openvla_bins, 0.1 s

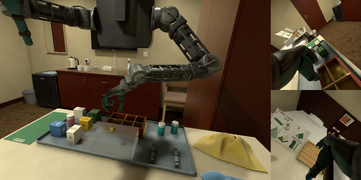R -278 -106 275, -4 95 30, -20 28 -94, 96, tips 15 -12 123, 21 106 124, 4 106 125, -13 107 122. L -108 94 658, -10 95 30, 97 16 -19, 44, tips 15 -17 124, 24 -76 125, 6 -76 125, -10 -40 66. Camera 1204, 4 -95 -30

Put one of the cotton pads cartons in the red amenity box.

128 128 128 128 128 128 255 128 128 128 128 128 128 128 128 128 128 128 128 112 131 118 126 127 125 116 128 128 128 128 128 128 128 128 128 128 128 128
